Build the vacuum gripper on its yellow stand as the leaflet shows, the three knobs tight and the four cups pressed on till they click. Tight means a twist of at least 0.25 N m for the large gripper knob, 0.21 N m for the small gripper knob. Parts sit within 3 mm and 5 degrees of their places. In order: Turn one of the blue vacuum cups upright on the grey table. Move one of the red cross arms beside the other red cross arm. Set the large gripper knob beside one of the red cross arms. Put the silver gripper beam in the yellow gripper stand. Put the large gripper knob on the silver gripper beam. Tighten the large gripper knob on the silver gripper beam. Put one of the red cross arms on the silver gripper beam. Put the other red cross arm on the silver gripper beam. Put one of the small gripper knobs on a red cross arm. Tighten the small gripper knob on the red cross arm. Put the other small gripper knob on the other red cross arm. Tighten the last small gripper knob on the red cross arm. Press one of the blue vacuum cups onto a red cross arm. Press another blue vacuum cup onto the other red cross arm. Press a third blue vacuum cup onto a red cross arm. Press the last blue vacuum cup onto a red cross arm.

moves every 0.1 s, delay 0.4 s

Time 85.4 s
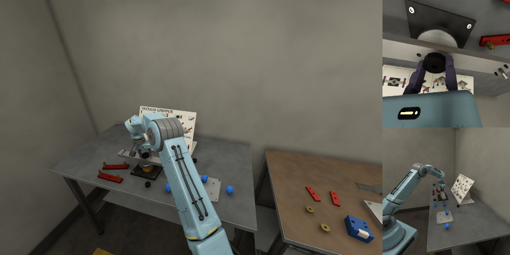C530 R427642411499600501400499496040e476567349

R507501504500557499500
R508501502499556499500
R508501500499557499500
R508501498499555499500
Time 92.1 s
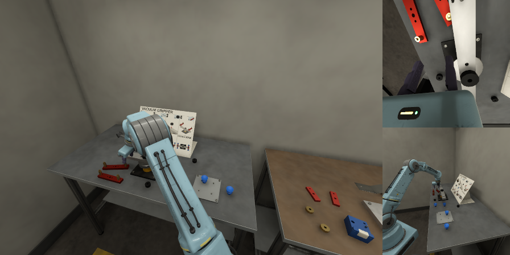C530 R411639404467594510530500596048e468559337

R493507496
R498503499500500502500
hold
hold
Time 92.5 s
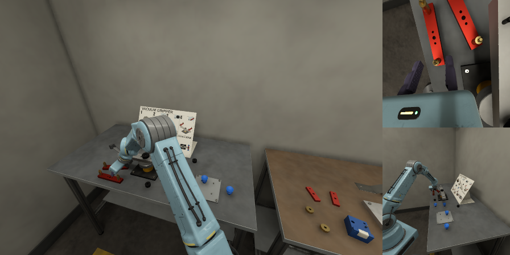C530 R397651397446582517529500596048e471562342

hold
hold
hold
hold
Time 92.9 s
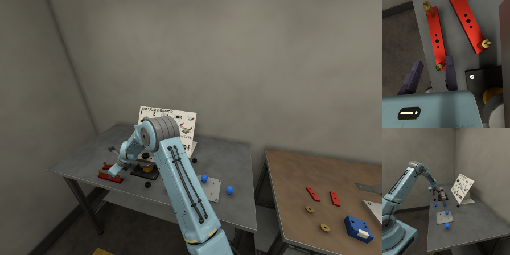C530 R396653396443580518529500596048e473563344

hold
R500501500
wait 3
R497506501
R494513502
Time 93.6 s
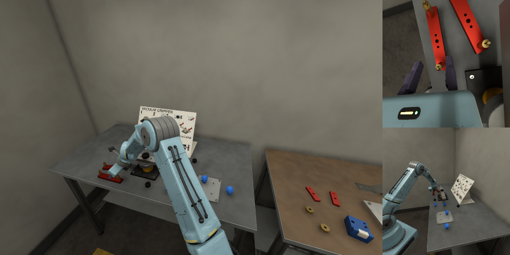C530 R396653396443580517529500596048e473563345

R491521501
R489524501
R490522500
R492516499
R496508498
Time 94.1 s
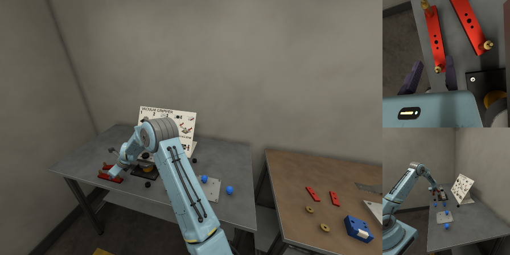C530 R394656396443580517529500596048e472565346

R498504498
R500501499
hold
hold
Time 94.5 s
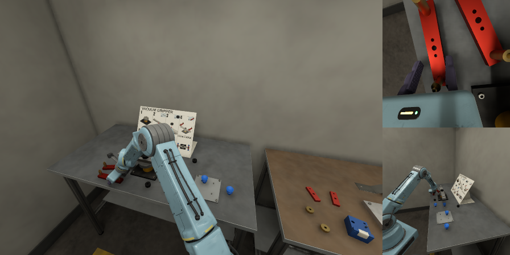C530 R390665396443580517529500596048e468572349

R500500500500500500460
R500500500500500500460
R500500500500500500460
R500500500500500500466
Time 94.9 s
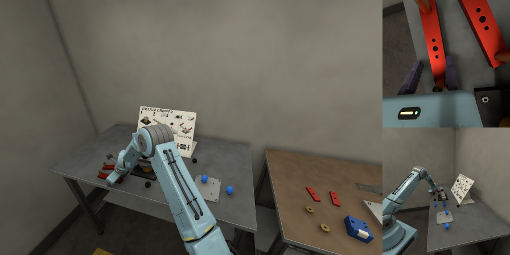C530 R390666396442580518529500596048e468573350

hold
hold
hold
hold
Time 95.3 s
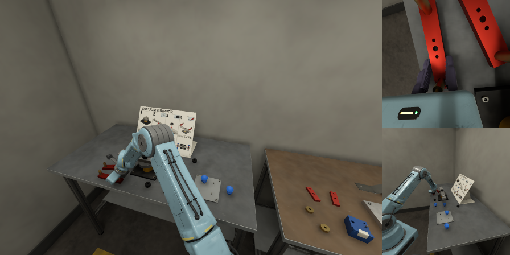C530 R390666396442580517529500596028e468573350

R501497500
R503492499
R506483498
R509476498501501501500
R511468498503504504500
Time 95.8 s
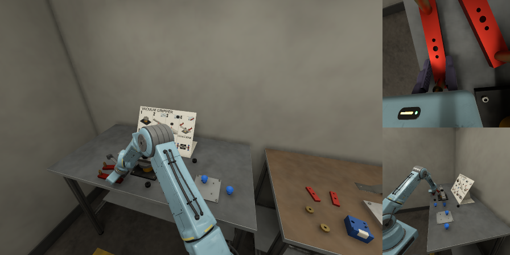C530 R390666396443580517529500596027e468573350

R511462498505508506500
R512462501507513510500
R514463503508518513500e543485505
R522465505509522513500
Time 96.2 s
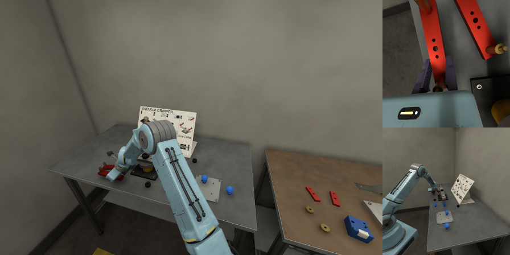C530 R393658395442579519530499595027e470567347

R527465502509525513500
R535470503507528511500
R541475504504529509500
R544481503500529505500
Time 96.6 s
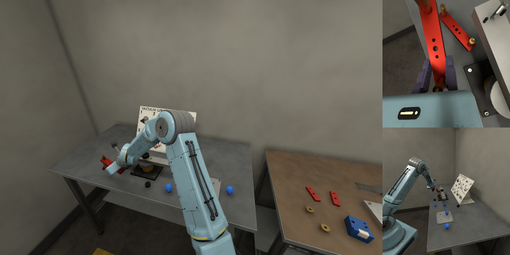C531 R399642396438567541552496585027e484558345

R549485503497530502500
R550489501495530499500
R553492500492530497500
R556495499489529497500
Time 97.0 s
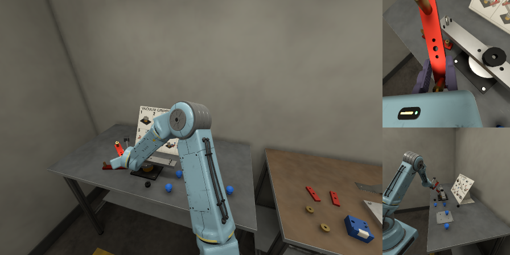C530 R416630397453554570583500556027e496550340

R558499499487528498500
R554504499486525499500e512494494
R550509498486522500500
R538513499489516501500
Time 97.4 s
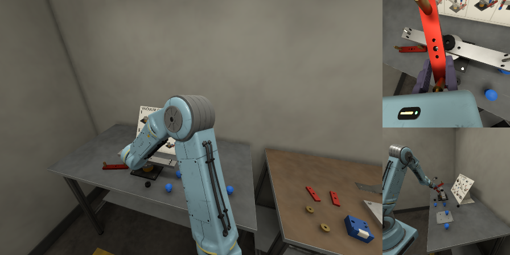C530 R438626397488562578599502514027e495540326

R524513499492510501500
R512510500496505500500
R504506501499502500500
R500503500
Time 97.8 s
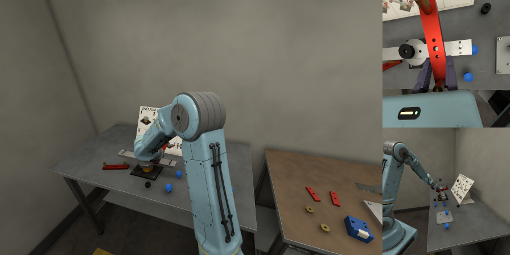C530 R461629395514576563598501478027e500537322

hold
hold
hold
hold
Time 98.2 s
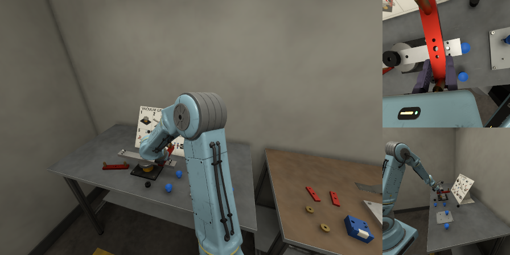C530 R466633395517580557596500471027e501538324

R502500499
R506500498500500501500
R509502497
R510503496499499501500
R507505497
R504505499
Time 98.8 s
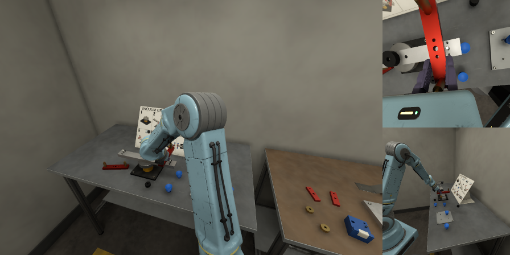C530 R467633395517580557596500471027e501538324

R501506500
R500507500
R500508499
R500507500
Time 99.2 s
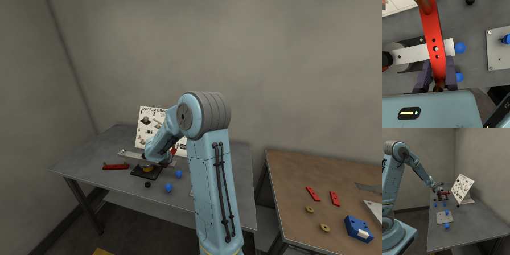C530 R470635394516581557596501472027e503537323

R500505500
R500504500
hold
hold
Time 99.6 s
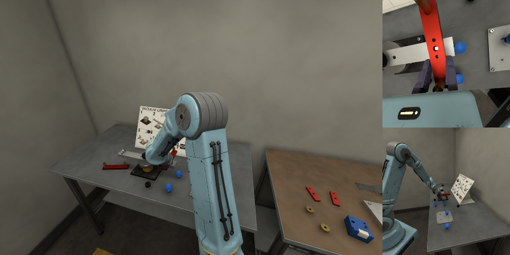C530 R470639394516581557596501472027e502539325

hold
hold
hold
R501503499
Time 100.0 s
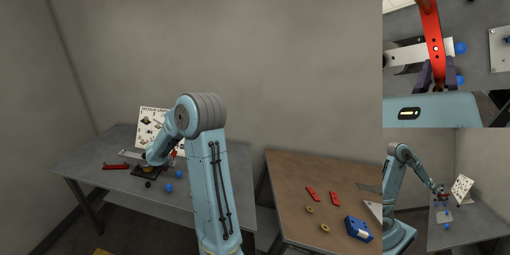C530 R470639394516580558596501472027e501539326

hold
R501502499499501500500
hold
R501502499
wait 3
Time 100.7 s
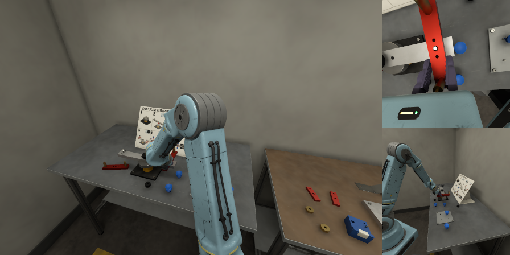C530 R470640394516581557596501471027e501539326

hold
R500500500
R500501500
R499504500
R499506500
R499505500
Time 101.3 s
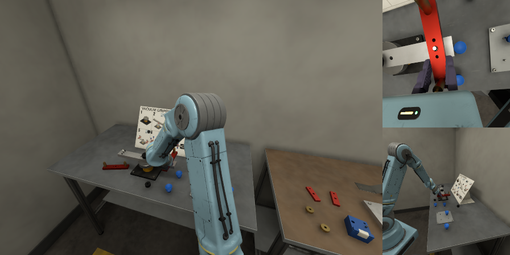C530 R470640394516581557596501472027e501539326

R500503499
hold
hold
R500502500499500500515
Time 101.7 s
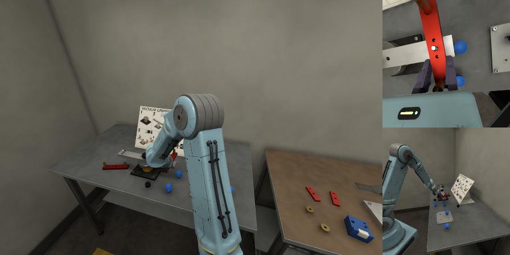C530 R470642394516581557596501471027e501540327

hold
hold
hold
hold
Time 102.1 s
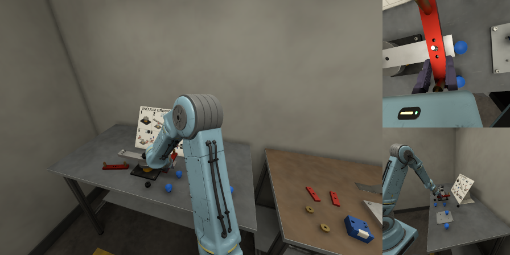C530 R470643394516580557596501471027e500540328

hold
R501498500
R502495499
R503486499
R501477499
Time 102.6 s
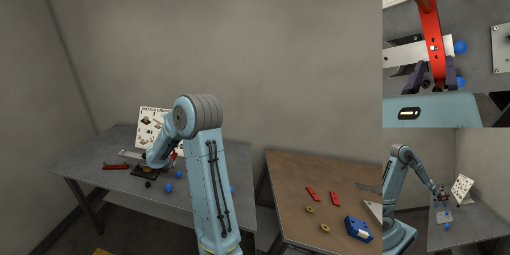C530 R470643394516581557596501471043e500541328

R494470500500499500500e509491484
R484471502500498500494
R469482504501496500500
R453493505501493500500
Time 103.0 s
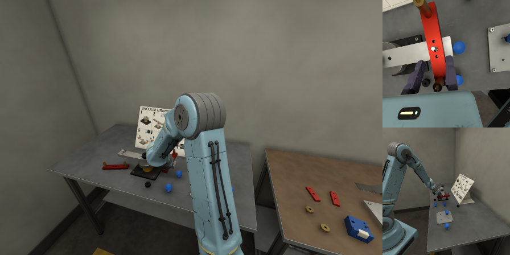C530 R471639394516581557596501471043e501539326

R444503506501492500500
R441509506501491500500
R439512505502491500500
R438513505502491500500e469524524
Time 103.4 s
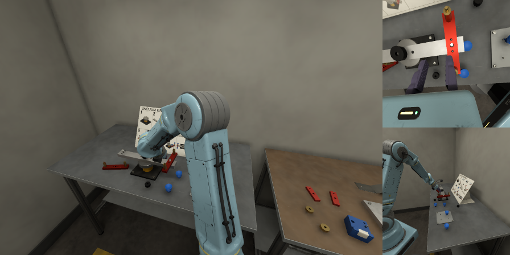C530 R461629395513580558597501476037e502537322

R438515506502491500500
R439517506503491501500
R439518505503491501500
R440519505503491500500
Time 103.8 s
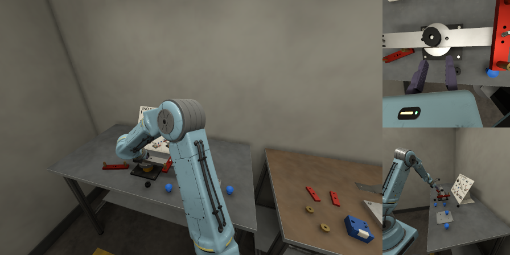C530 R435632397506579561599501489037e490544331

R441521506503491500500e464537514
R440522506503491500500e464541512
R445522506503492500500e465541508
R450520505504492500500e467539504
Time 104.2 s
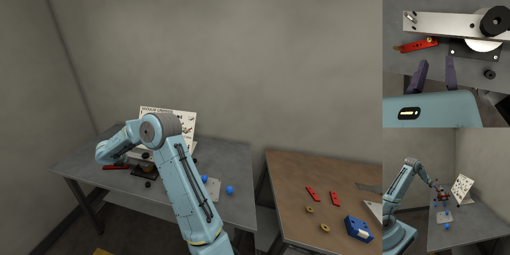C530 R408640400497577563600502502037e475557339

R461516504503494500500
R475511502502496500500
R489504501
R497501501
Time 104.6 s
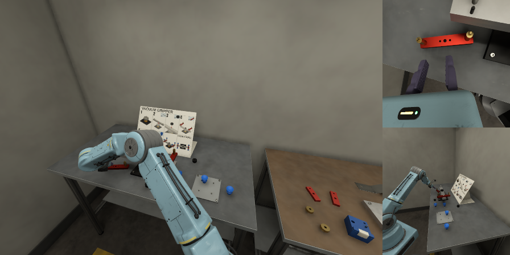C530 R383649402490575566599500514037e459574344

hold
hold
hold
hold
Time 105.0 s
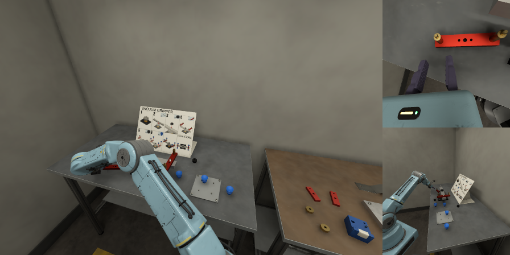C530 R373653403487573567598500519037e451584344

hold
R499504504
R498508509
R497513515
R496515519
R495514520
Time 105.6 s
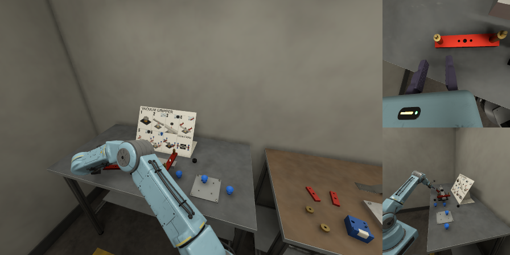C530 R373653403487573567598500519037e451584344

R494510518
R494507515
R495505510
R496502505
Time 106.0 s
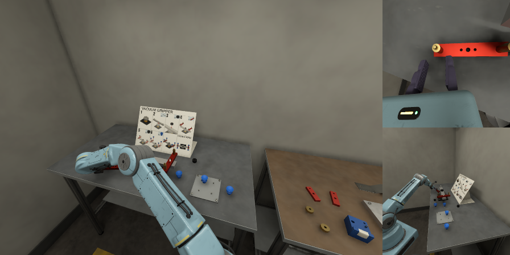C530 R372659410487573567598500519037e449591347

hold
R499500500
R499500500501499500464
hold
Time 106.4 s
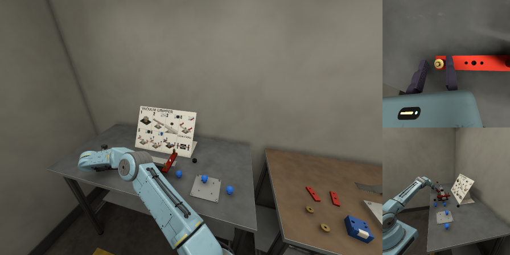C530 R370662416487573567598500519037e447600349

R500500500500500500500
hold
hold
hold
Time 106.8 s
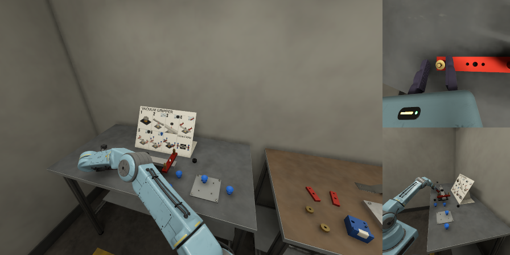C530 R369662416487573567598500520028e446601349

hold
hold
hold
hold
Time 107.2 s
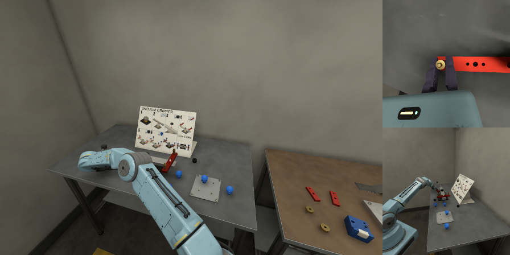C530 R369662416486573567598500520014e446601349

R500499500
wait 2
R501498497
R502495493
R503490485
R504486478
R505478473
R506473471
R506469473501498500500
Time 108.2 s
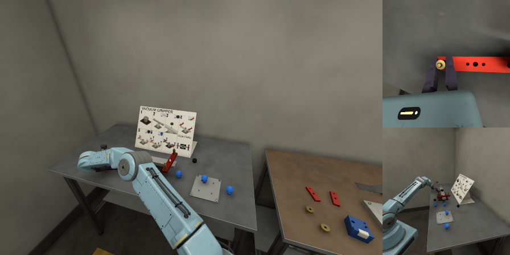C530 R370661415486573567598500520014e447599348

R504468479503494501500e515468492
R503468487507488502500
R501470493510483503500
R500472497512479504500
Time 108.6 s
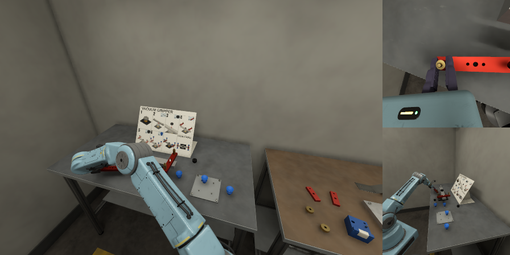C530 R372652404486573567598500520014e450585344

R500474500512477505500e522475496
R502474502511476504500e524478498
R503473501510476503500
R506472501508474502500
